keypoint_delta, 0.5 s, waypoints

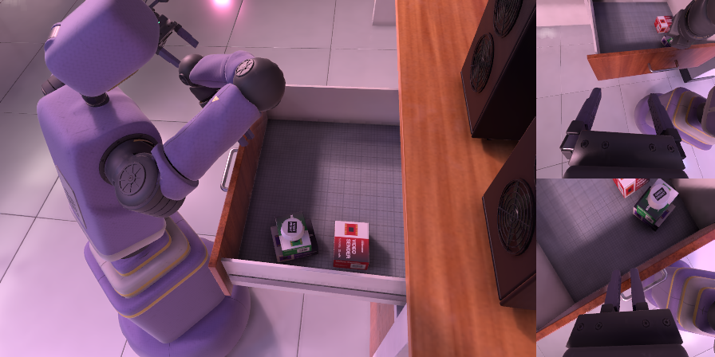R -114 649 565, 47 82 -33, -56 -1 -83, 14. L -256 572 781, 73 59 -34, -42 -1 -91, 68. Camera 1405, -8 82 57, 100 10 0

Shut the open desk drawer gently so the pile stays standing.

R447538541496507535523508552 L501500500
